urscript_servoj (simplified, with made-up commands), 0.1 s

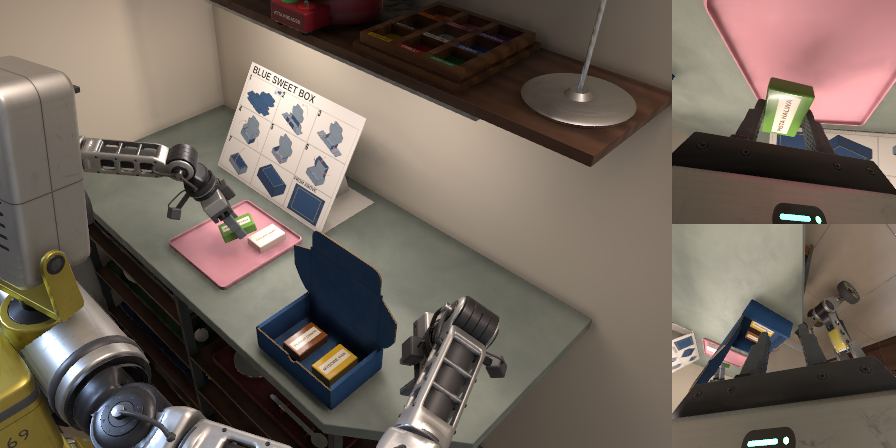R joints 106 70 -102 90 -61 86 -117, 439 -332 160, -2 42 -91, -70 -66 -29, 40. L joints 91 60 -98 102 -96 56 22, 524 247 78, 39 -24 -89, 39 92 -8, 50. Torso joints 328. Base. Camera -79 -704 983, 54 56 -63, 72 -69 0
right: servoj([1.8526, 1.2299, -1.7798, 1.5704, -1.0568, 1.5002, -2.0450])
right: rq_move(162)
left: servoj([1.5874, 1.0518, -1.7162, 1.7721, -1.6817, 0.9729, 0.3761])
left: rq_move(140)
set_torso([0.328])
set_base([0.000, 0.000, 0.0000])

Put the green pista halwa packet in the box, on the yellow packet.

left: servoj([1.5955, 1.0623, -1.7370, 1.9976, -1.8654, 0.8995, 0.6543])
left: rq_move(149)
set_base([0.000, 0.000, -0.0001])
